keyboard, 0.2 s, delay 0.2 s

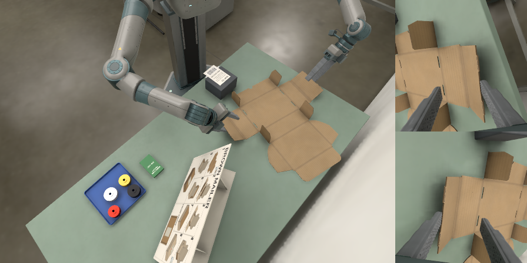R 100 925 529, 52 80 30, 69 -60 40, 70. L 509 927 769, -51 80 -30, 69 60 41, 71. Base. Camera 1000, -4 88 47, 100 5 0

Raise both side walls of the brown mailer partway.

R> a6 f6 s4 k4 j7 x1 L> d7 f7 w4 i4 l7 x1
